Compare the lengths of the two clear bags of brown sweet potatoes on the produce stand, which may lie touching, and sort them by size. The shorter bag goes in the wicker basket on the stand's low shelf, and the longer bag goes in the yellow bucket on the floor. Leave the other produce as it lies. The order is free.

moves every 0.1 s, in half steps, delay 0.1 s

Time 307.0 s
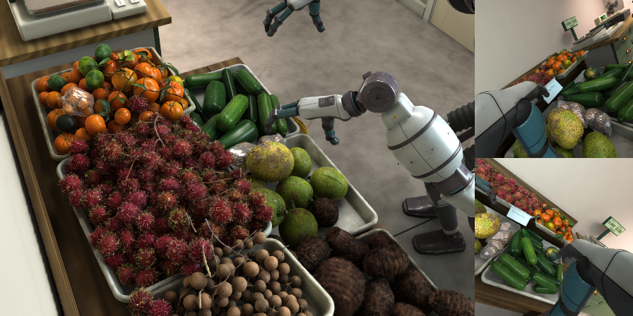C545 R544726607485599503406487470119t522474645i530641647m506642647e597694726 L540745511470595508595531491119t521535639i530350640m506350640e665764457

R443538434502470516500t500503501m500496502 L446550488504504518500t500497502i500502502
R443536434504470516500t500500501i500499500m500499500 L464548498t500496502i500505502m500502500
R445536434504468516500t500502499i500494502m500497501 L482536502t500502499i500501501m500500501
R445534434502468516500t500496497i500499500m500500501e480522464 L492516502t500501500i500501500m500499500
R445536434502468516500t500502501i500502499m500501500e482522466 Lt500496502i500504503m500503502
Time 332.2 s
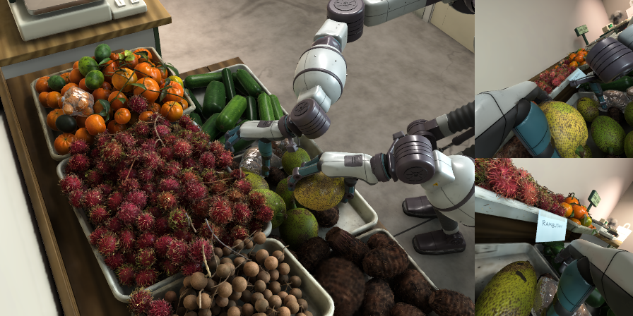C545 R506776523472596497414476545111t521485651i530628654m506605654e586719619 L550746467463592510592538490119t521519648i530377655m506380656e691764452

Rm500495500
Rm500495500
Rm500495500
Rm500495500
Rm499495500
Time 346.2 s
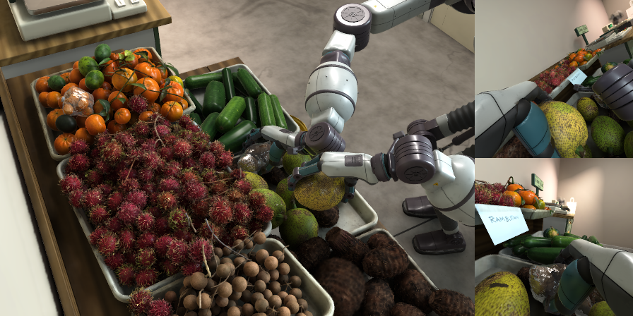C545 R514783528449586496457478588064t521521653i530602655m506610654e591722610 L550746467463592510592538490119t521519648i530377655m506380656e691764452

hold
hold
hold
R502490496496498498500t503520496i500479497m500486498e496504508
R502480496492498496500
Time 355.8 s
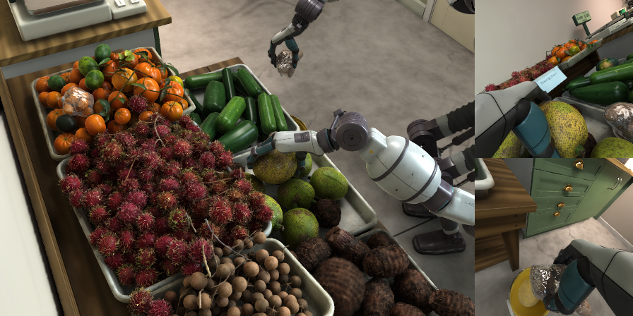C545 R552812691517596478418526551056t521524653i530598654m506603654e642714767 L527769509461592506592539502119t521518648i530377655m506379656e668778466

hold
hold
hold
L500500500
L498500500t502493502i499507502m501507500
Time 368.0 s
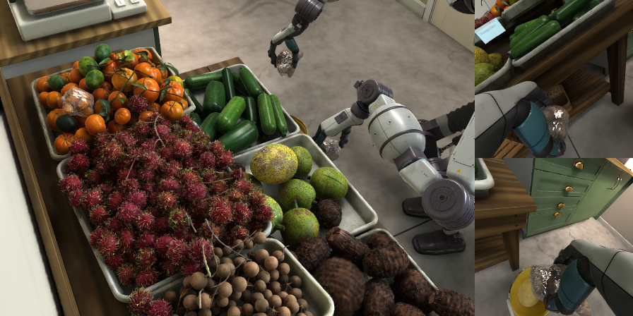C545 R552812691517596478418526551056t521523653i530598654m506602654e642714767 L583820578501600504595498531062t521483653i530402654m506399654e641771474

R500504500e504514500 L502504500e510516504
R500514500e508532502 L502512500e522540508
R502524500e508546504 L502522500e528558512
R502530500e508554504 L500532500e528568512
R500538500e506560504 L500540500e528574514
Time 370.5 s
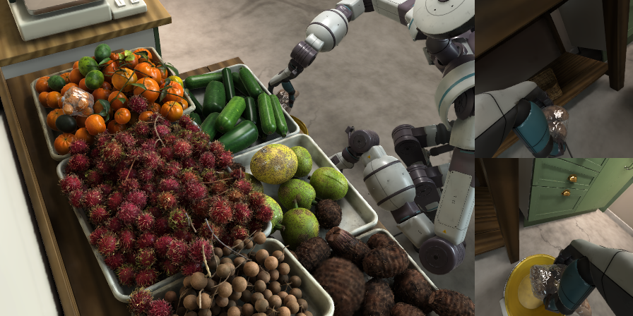C545 R552866691517596478418526550056t521523653i530598654m506602654e644785771 L584873578501600504595498531062t521483653i530402654m506399654e664856490

R498538500e500548504 L500540500e516560520
R498538500500500502500e502548502 L500540500e520558522
R500536498e504546502 L498538500e520556522
R500534498e502544502 L500538502e522554524
R500534500e502544500 L500536500e526552526
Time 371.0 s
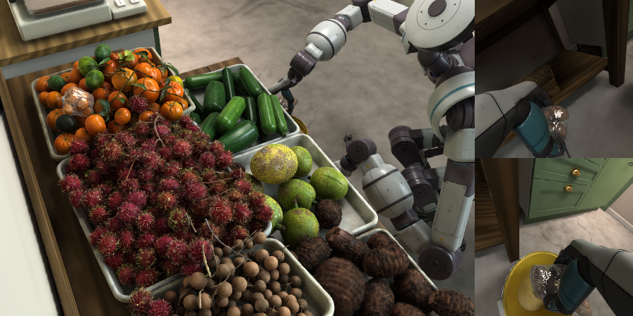C545 R552876691516596478417526550056t521523653i530598654m506602654e645798771 L583884578501600504595498532062t521483653i530402654m506399654e669871496

R500530502e504542500 L500530500500500502500e528548528
R502522502e504534500 L500522500e528542530
R500514500e504526498 L502516500e532532534
Re504516498 L502508500e528518530
R500502500t501519497m501495500 Le516508516
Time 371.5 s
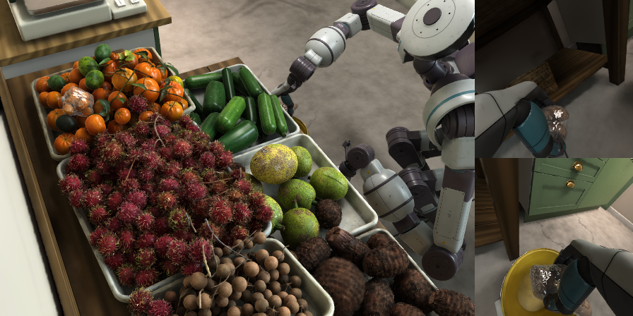C545 R552881691517596478417526550056t521523653i530598654m506602654e646806771 L584889579501600504595498531062t521483653i530402654m506399654e677881504

hold
hold
hold
R498528498498500498500 L476494486496496506500
R496562496496500494500 L450488472494494512500
R494592498496498492500 L428484459492492516500e468490484
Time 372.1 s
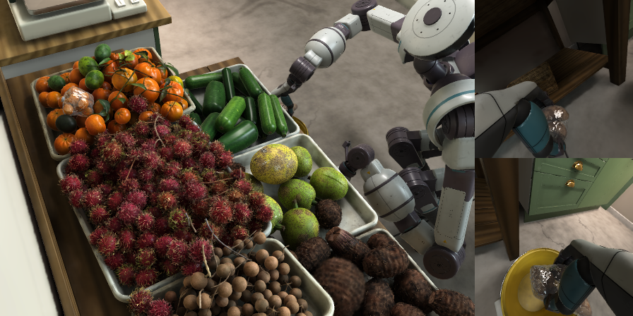C545 R552888691519595477418528550056t521523653i530598654m507603654e645809770 L578888576496600502594503534062t521483653i530402654m506399654e675881504

R494604498498498492500 L416482451492490520500e464488480
R496610498498498494500 L410480449490490522500e462488478
R496612498498498494500 L410480449488492524500
R498612500496498496500 L412478449488492526500
R498612498498500496500 L412478447488492526500
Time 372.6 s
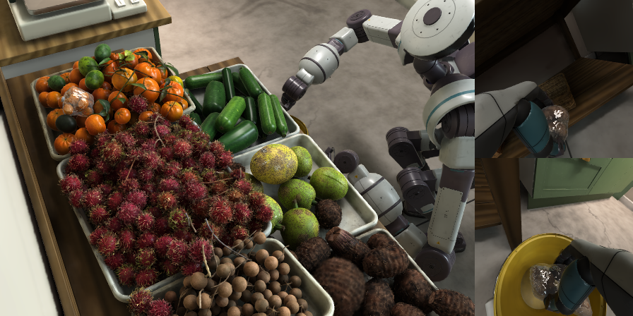C545 R551914690525593475419535547057t521523653i530598654m507603654e642822764 L557884564479598492589522539062t521483653i530402654m506399654e665877499

R498612500498500496500 L410478447488492524500e466488486
R498610500498498496500 L410482447488492524500e464486484
R498604500498498496500 L410484447488494524500e466486486
R500598500 L412490447488494522500e468486488
R500582500500500498500 L410498445490496516500e464486490
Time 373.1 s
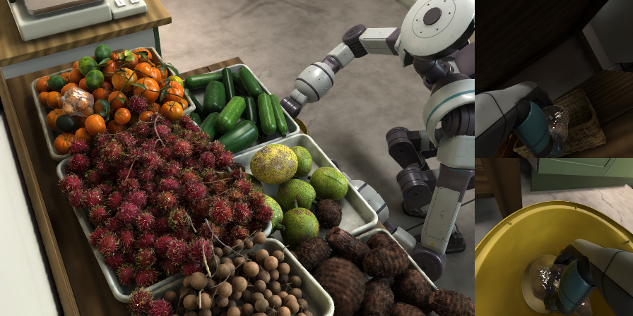C545 R550943690530591472420540545057t521523653i530598654m507603654e639835755 L532879549461590480580544541062t521483653i530402654m506399654e656874496

R500566500 L408506445492496510500e462486492
R498552500500500500500 L410522445498498504500e460486496
R500546500500500500500t503519497m499494499 L414536447502498498500e460486498
R500540500500500498500 L424556451504500492500e464490500
R500534500 L436572457506500488500e468492504
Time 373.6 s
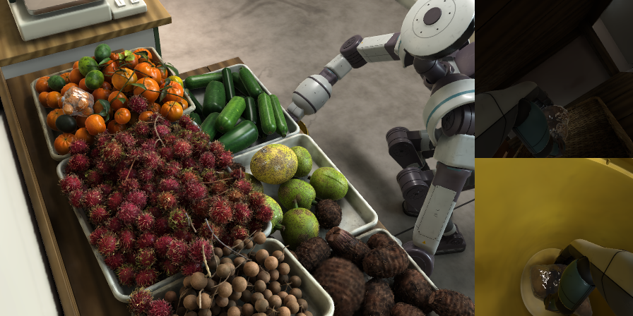C545 R550960690532590472421542545057t521523653i530598654m506603654e637842749 L508884535459588475577548542062t521483653i530402654m506399654e645871496

R500520502 L450580466508500486500e476496506
L464580472508500486500e480498510
L476570480508500488500e488500508
L484560486506500492500e492500506
L490550492504500494500
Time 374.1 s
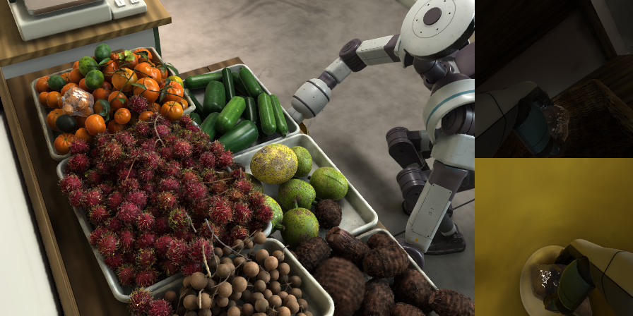C545 R550964690532590472421542545056t522523653i529598654m506602654e636843747 L498904527470593481582536545063t521483653i530402654m506399654e639870498

L494544494504500494500
L494538494504500494500
L496532494504500494500
L498520496
hold
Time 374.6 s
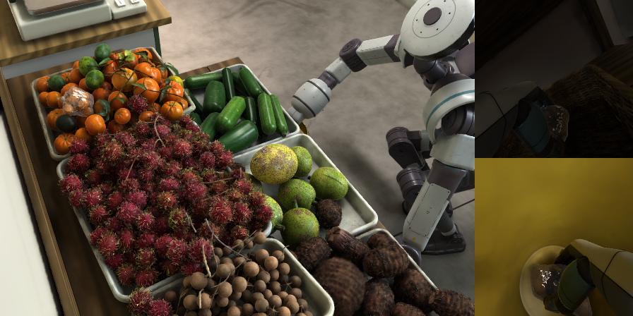C545 R550964690532590472421542545056t522523653i529598654m506602654e636843748 L496915526475596484584529546062t521483653i530402654m506399654e638871500

hold
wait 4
R498500498
hold
hold
hold
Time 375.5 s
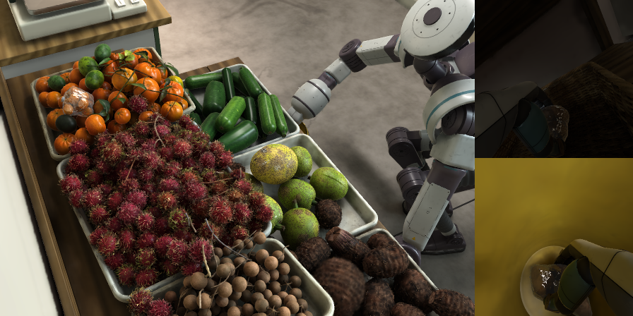C545 R550964690532590472421542545056t522523653i529598654m506602654e636844747 L496915525475596484584530546062t521483653i530402654m506399654e638871500

Rt500510499i500491499m500497499 Lt500488499i500507499m500504499
Rt500499500i500499500m500499500 Lt501500500i500501500m500501500
Ri500501500m500501500 Lt500501500i500499500m500499500
Rm500501500
Rt500501500i500501500m500501500 Lt500499500i500499500m500499500
Rt501500500m500501500 Lt500499500i500499500m500499500
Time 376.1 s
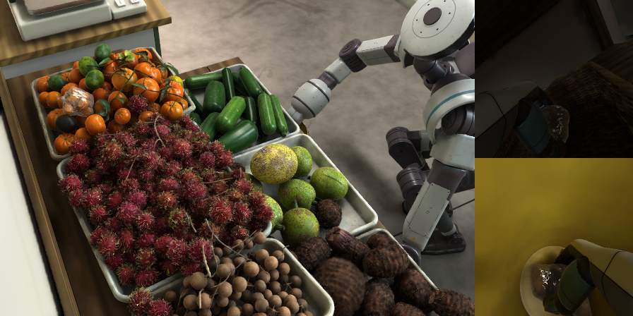C545 R550964690532590472421542545063t521520653i530602654m506605655e636844747 L496915525475596484584530546069t522488653i530399654m506397654e638871500

Rt500496500i500503500m500504500 Lt500503500i500495500m500495500
Rt500488500i500507500m500509500 Lt500507500i500491500m500491500
Rt500482500i500512500m500513499 Lt499511500i500487500m500487500
Rt501481500i500513500m501515499 Lt500512500i500488500m500489500
Rt500487500i500511500m501516499 Lt500507500i500494500m500494500
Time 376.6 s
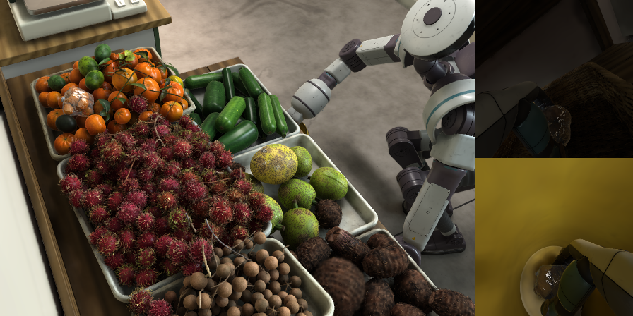C545 R550964690532590472421542545092t521504653i530613655m506618654e636844747 L496915525475596484584530546092t521498653i530386655m506384655e638871500

Rt500491500i500509500m501517499 Lm500499500
Rt500493500i500507500m500518498 Lm500501500
Ri500504500m500516498 Lt500499500
R502508502
Rm500511499
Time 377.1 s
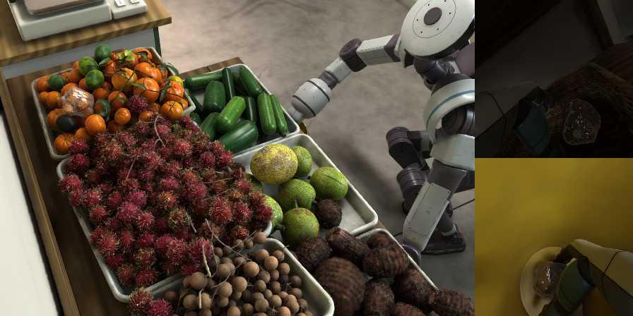C545 R550963690532591473421541545114t521492653i530624654m506630653e636843748 L496915525475595484584530546096t521500653i530384655m505383655e638871500

R504498502 L502492502
R504482500498500498500m499509500 L504474506498500504500
R502466500498500500500 L506456508496500508500
R500454498m500492501 L510446510496500508500e508494486
R500440502500500502500m500488501 L516434514494500510500e510494482
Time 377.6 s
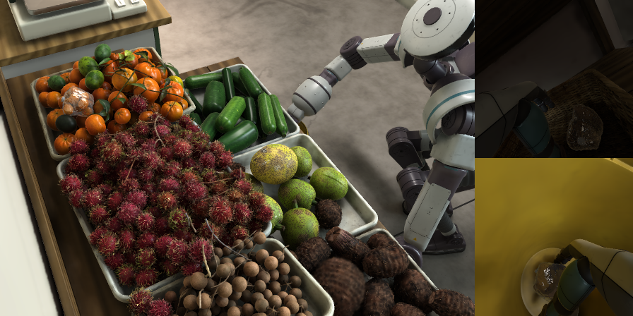C545 R550956690531591472421541545118t522492653i530624654m506638653e637840751 L498907527471594482582534545096t521500653i530384655m505383655e640870498

R500422502m500488501 L524416520492500514500e516498486
R500406502502502504500m500493501 L538408530492500516500e524502488
R502398500502502504500m500495500 L552410536492500516500e528504490
R502396500502502504500 L566424543492500514500e534508494
R500394500502500504500m500498500 L578440549494500510500e540512498
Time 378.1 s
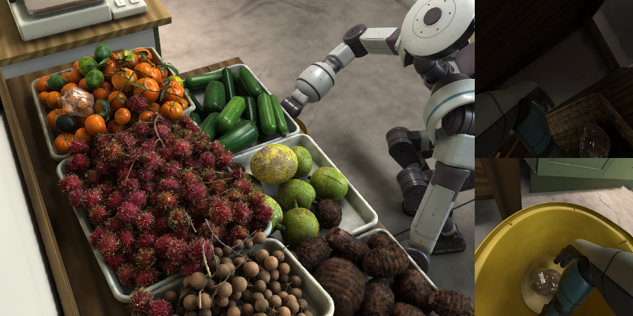C545 R550932690527593474420537547111t522492653i530623654m506624654e641829760 L508884535458587476577549542096t521500653i530384655m505383655e646871495

R502394500502500504500 L586462555498502504500e542514502
R504396500502500504500 L592480557502502498500e544514504
R502394502502502504500 L594494557506504490500e542514508
R502394502502502504500 L594504559510504484500e538516512
R504398502502502504500 L594514557512506478500e534516514
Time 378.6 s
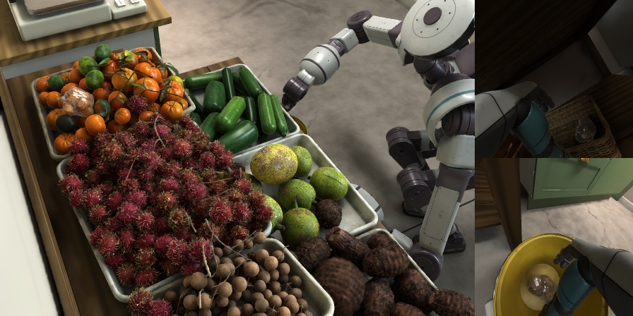C545 R551903690521595476418531549111t522492653i530623654m506624654e644816767 L533878549460589480579545541096t521500653i530384655m505383655e658874496

R504402502502502506500 L594518555512506476500e534514514
R504418502502500504500 L592522555512508474500e532512514
R504446502502500502500 L594524557512508474500e534514518
R502474500 L582522551512508476500e530512516
R500490500 L564518539510506480500e522510512
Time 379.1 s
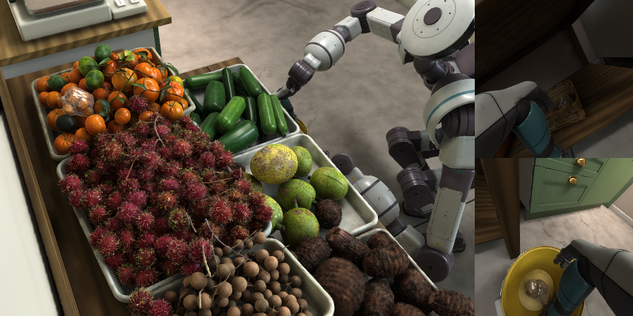C545 R552885691517596477418527550111t522492653i530623654m506624654e646808770 L558883564478597493589523539096t521500653i530384655m506383655e667878499

R500498500500500500500 L540512522506504486500
L518506510
hold
hold
hold
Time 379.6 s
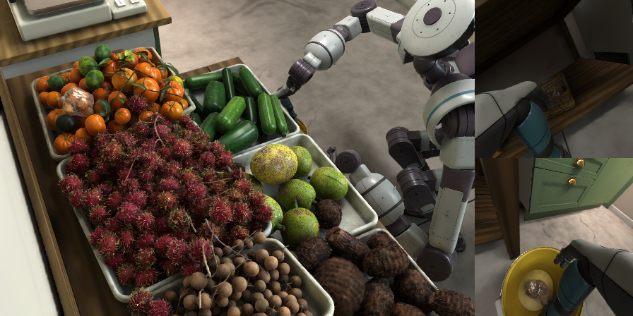C545 R552885691517596477418527550111t522492653i530623654m506624654e646808770 L563885567484599496591517538096t521500653i530384655m506383655e669879501

hold
hold
hold
hold
hold
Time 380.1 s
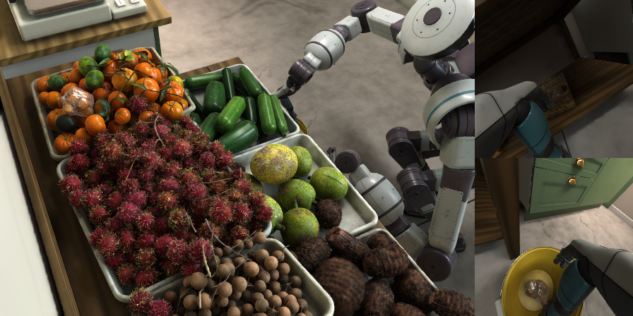C545 R552885691517596477418527550111t522492653i530623654m506624654e646808770 L563885567484599496591517538096t521500653i530384655m506383655e669879501

done
